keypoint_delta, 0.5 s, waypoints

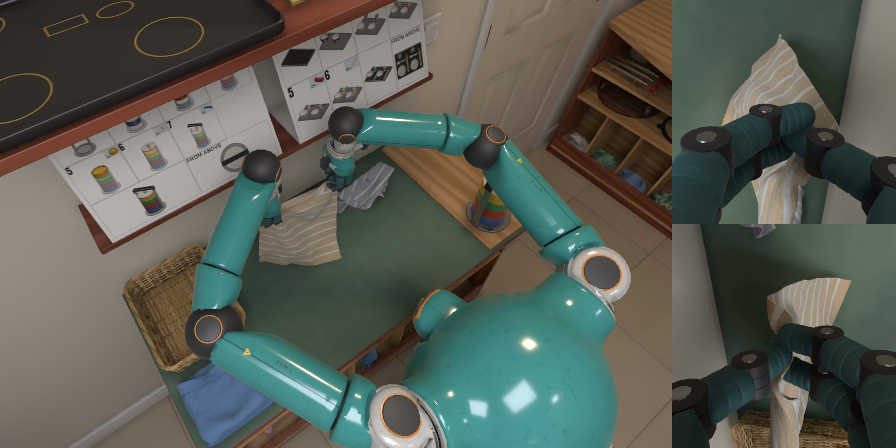R -30 835 695, -14 97 20, 56 24 -79, 0, tips 0 -5 144, 12 4 145, -12 4 147. L -189 834 585, -15 97 21, -57 -26 78, 0, tips 0 8 142, 12 9 142, -12 -1 145. Base. Camera 1148, -2 83 56, 100 3 0

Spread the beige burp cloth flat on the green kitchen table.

R500500500499498502499499502t500527482i500480488m500475485 L500500500497499506502501499t500478486i500513491m500520488 B500500500
